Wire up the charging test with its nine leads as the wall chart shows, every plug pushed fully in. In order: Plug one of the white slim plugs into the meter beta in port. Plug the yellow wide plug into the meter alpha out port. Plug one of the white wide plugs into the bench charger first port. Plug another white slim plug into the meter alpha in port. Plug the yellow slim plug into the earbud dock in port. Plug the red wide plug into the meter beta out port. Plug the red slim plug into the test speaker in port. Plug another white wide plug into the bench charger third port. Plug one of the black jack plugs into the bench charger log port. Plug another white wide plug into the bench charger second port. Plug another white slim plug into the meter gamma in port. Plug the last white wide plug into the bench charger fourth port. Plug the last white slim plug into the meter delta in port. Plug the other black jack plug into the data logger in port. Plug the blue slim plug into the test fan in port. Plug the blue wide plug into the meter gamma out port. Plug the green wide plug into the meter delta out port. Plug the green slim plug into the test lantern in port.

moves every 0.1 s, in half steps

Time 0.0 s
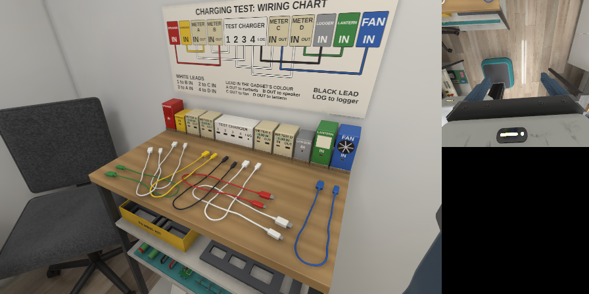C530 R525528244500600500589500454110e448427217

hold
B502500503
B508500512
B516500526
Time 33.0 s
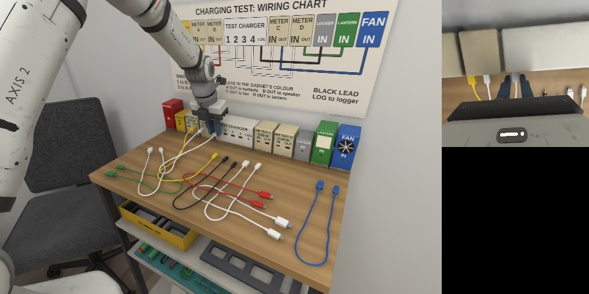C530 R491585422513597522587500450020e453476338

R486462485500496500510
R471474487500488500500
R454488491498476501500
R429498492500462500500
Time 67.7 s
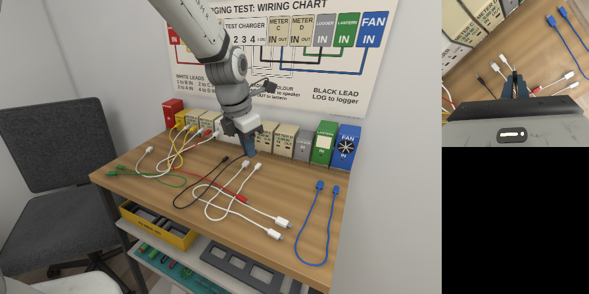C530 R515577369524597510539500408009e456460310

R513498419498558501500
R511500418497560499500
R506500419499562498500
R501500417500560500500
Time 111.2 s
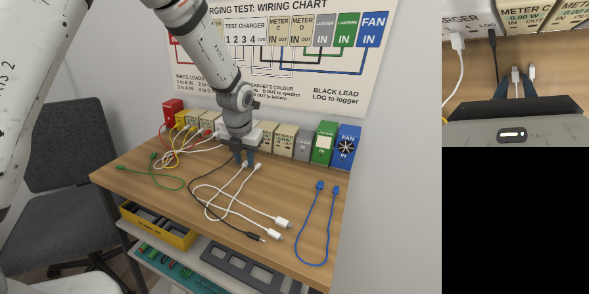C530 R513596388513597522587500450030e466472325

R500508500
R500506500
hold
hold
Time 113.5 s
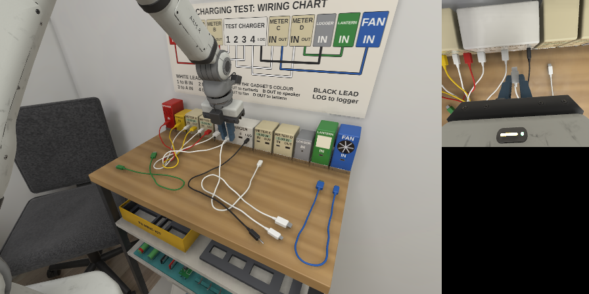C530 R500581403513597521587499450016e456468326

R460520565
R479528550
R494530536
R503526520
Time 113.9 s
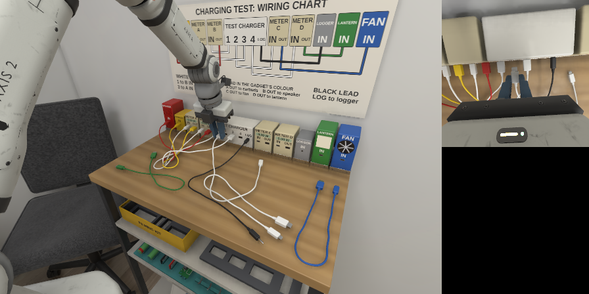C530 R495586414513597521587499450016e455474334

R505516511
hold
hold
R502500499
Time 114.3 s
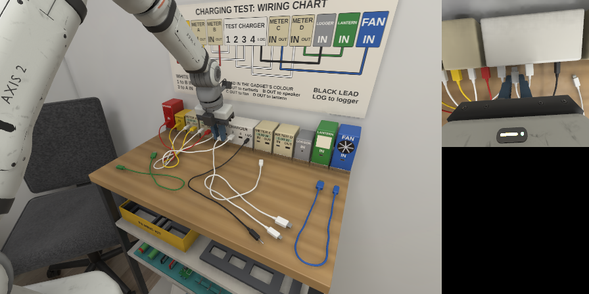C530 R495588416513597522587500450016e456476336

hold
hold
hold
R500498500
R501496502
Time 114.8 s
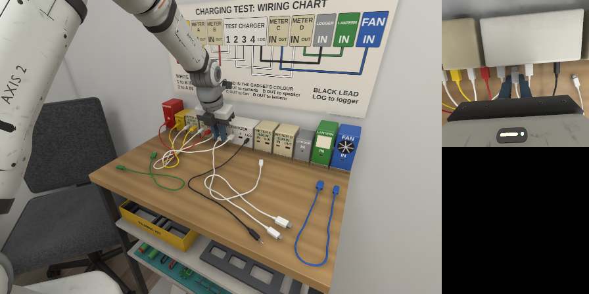C530 R495588416513597522587500450016e456476336

R505496504
R506498506
R507500507
R505500509
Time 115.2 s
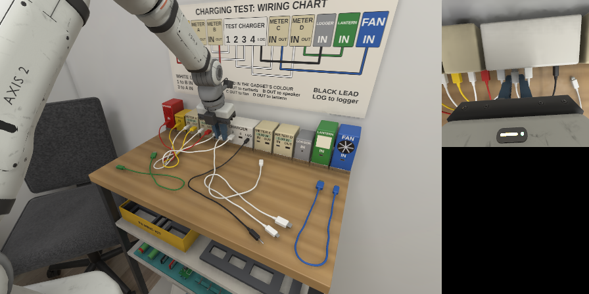C530 R496588417513597522587500450016e456476337

R505498509
R506500510
R508500514
R509500515
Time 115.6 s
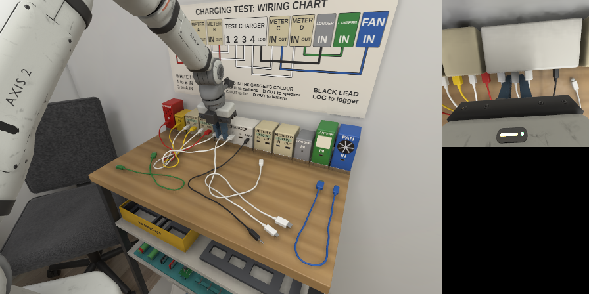C530 R497588418512597521587500450016e457477338

R511500517
hold
hold
R503500505
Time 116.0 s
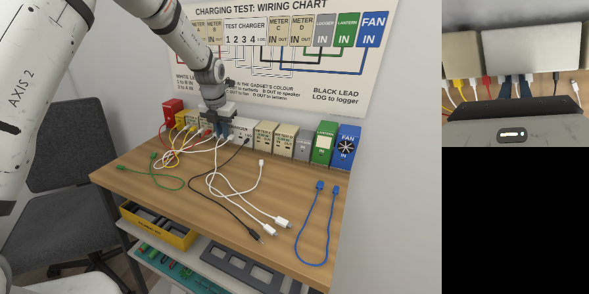C530 R497588419512597521587500450016e457478338

R500500500
R499500498
hold
hold
R499500498498500501510
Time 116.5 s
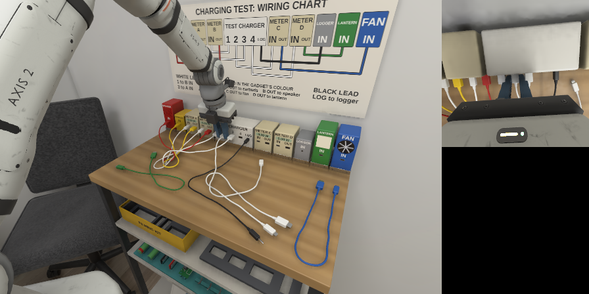C530 R497588419513597522587500450016e457477338

R499500498498500501504
hold
R500498500
hold
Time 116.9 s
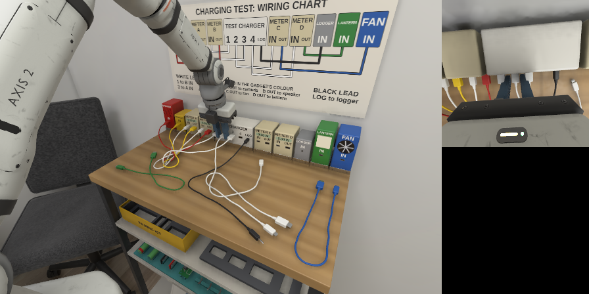C530 R497588418513597521587500450020e457478338

hold
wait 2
R498490497
R497478492
R494464487
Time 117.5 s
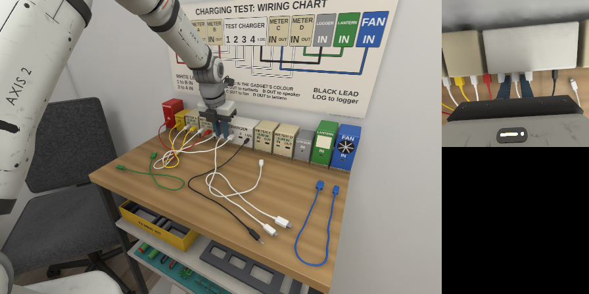C530 R497586418513597521587500450020e456476337

R497462483500498500510
R508472479500494500500
R523488472500492500500
R543496459500486500500
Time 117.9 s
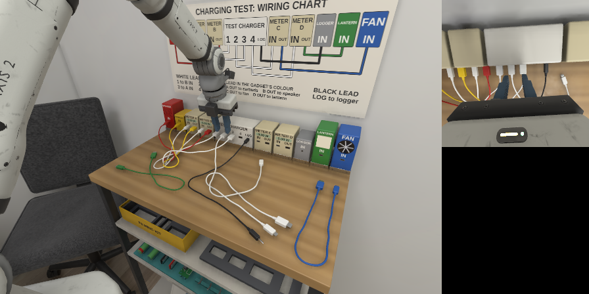C530 R499580414512597522588500453030e456472332

R556498446500480500500
R569498436500476500500
R576498432500476500500
R576500432500476500500
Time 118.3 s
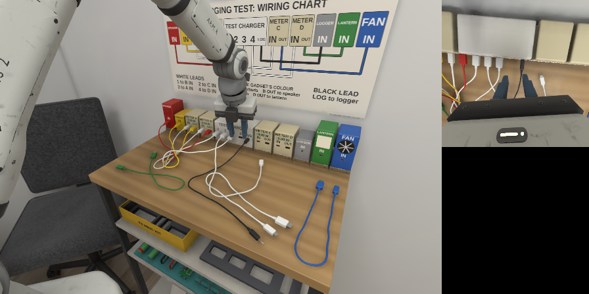C530 R511580402509597524594500467030e462471325

R572500434500476500500
R558504445500480500500
R545508458502484499500
R526520474
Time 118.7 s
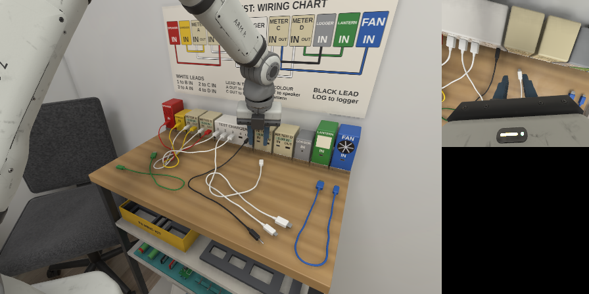C530 R524580390505597525598500481030e469471320

R513526487499496498500
R505524497
R502516499
hold
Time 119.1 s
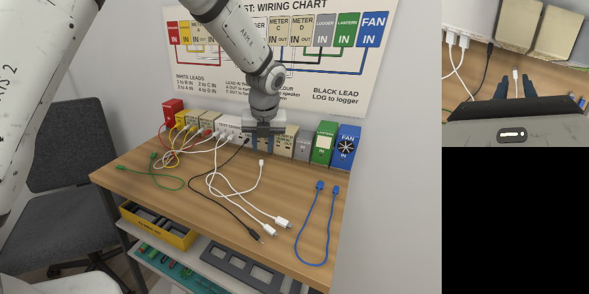C530 R526585389505597525599499483030e471472321

hold
R500500500
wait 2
R500514500
R498528501
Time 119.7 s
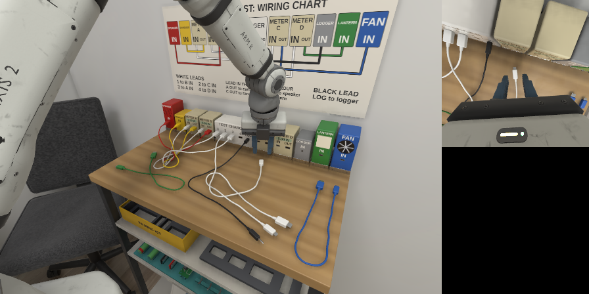C530 R526587389505597525598499483030e472473321

R498538501500498500500
R498536501
R499532498
R499526498
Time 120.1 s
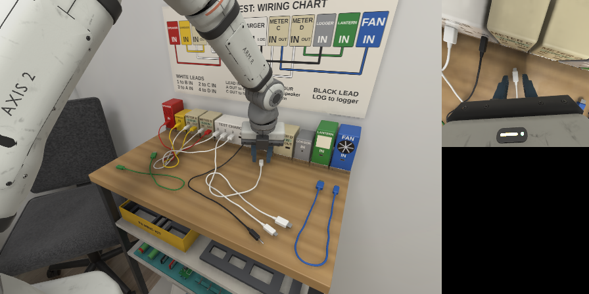C530 R525594389505597525599499484030e474476324

R500520500
R500516500
R500510500
R499504498
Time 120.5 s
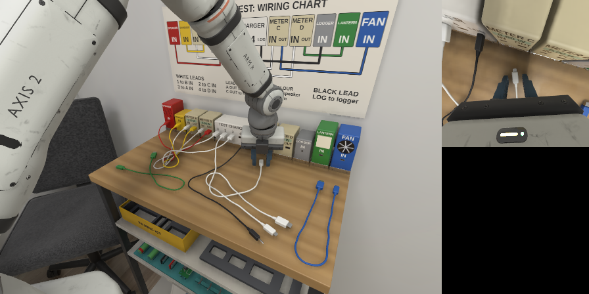C530 R525597389505597525599499484030e475477325

hold
hold
R499504498498500501470
hold
hold
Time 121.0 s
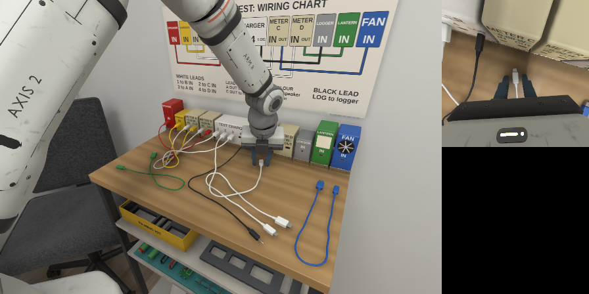C530 R525597389505597525599500484023e475477325

R501502497
hold
hold
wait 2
R500492500
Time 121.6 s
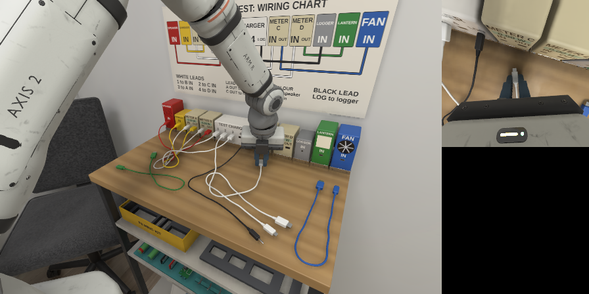C530 R525597388504597525599500484012e475477325

R502478499
R500452500
R500434500
R496430505500506500500
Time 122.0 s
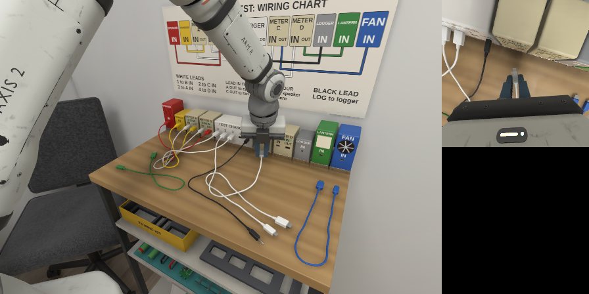C530 R525589388505597525599499484012e472474322

R493442511500514500500
R486466523500528500500
R480488532500538500500
R480510536498540501500
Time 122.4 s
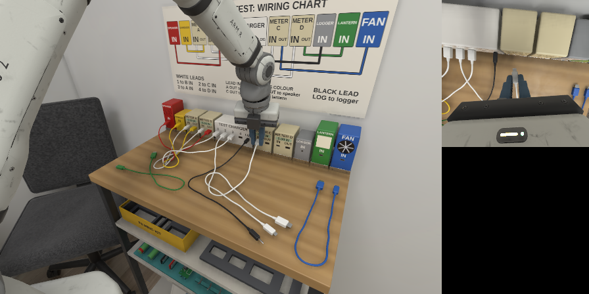C530 R523581392509597524594499467012e468471322

R485520537498534501500
R496528531500522500500
R501528525502512499500
R505524516
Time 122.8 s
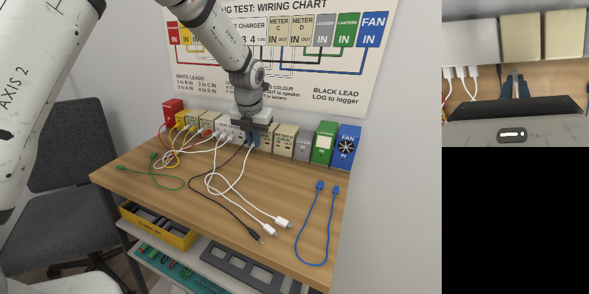C530 R521586399513597521587499450012e468474327

R506516510
hold
hold
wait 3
R501498502
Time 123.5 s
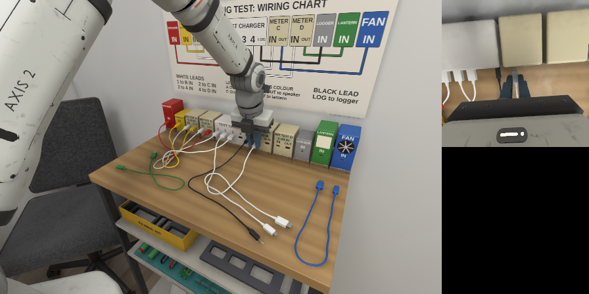C530 R522588400513597521587499450012e469476329

R503498505
R503498508
R503498508
R504498507
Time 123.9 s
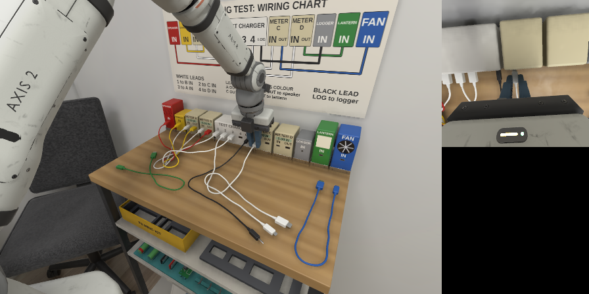C530 R522587401513597521587499450012e469477329

R505500509
R506500510
R506500510
R508500514
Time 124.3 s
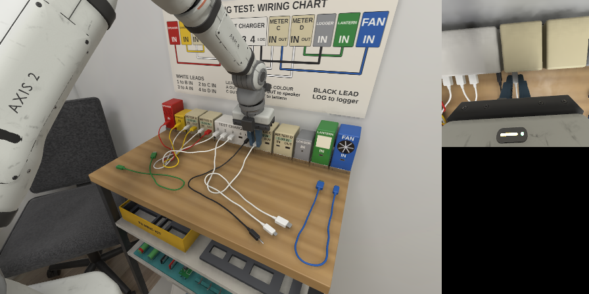C530 R523587402512597521587500450012e469478330

R509500515
hold
hold
R504500507
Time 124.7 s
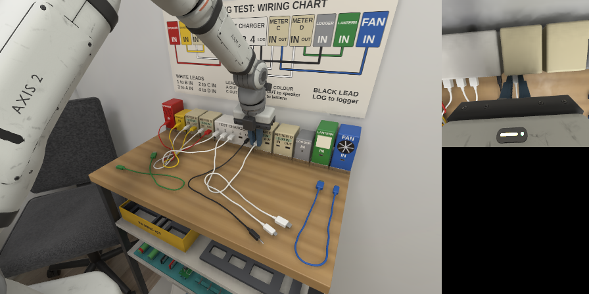C530 R524587403512597520587500450012e470478331

R502500503
R500500500
hold
R499500498
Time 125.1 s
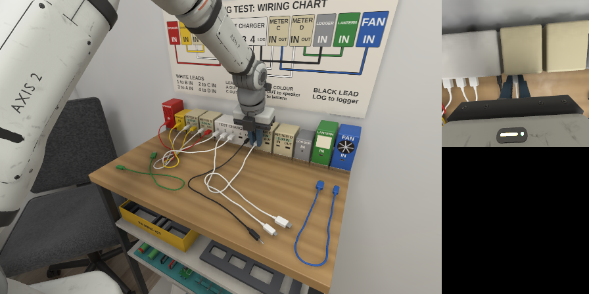C530 R524587403513597521587499450012e469478330

hold
hold
R499500498498500501510
R499500498498500501504
hold
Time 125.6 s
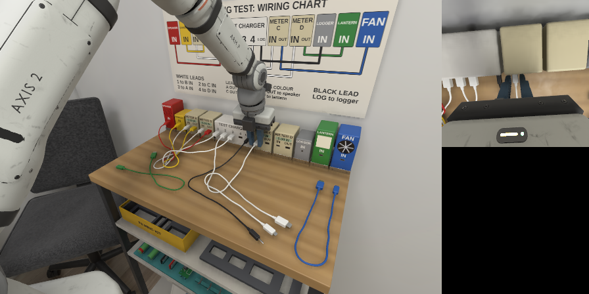C530 R523588403513597521587499450017e469478330

hold
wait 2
R498488497
R495474491
R493464485
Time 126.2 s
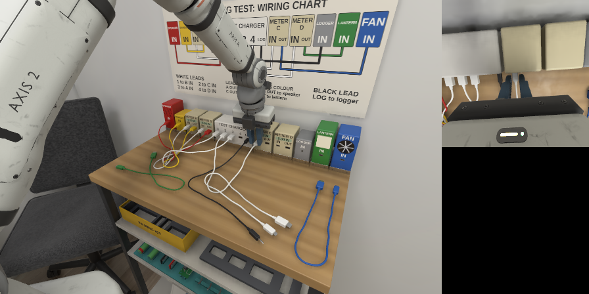C530 R523585402513597521587499450016e469476329

R494464478500506500514
R499474468500518500500
R504488453500530500500
R508498429501548502500
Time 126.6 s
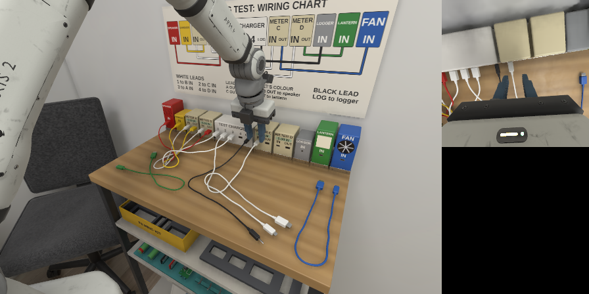C530 R522580397515597520582499443029e466471324

R510500409500564500500
R511498397500572500500
R511498392500576500500
R511498389500578500500
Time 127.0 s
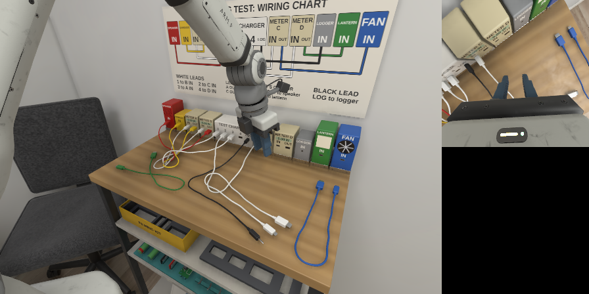C530 R525580376522597511544500410030e463465316

R509498389499578498500
R509500389497576499500
R510500388498576501500
R509498389500578500500
